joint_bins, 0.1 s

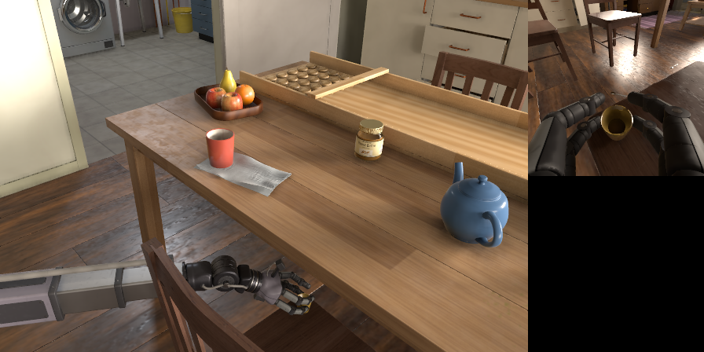R joints -4 127 131 -2 -28 93, 1002 70 478, 88 5 -47, 6 -100 0, 28, tips 18 -21 147, 18 23 146, -18 27 148, -18 -26 148. Torso joints 263. Camera 805 -833 1423, 8 85 -52, 100 -9 0

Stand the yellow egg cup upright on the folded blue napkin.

128 128 128 128 128 128 48 128 126 128 128 128 128 128 128 128 128 128 127 128
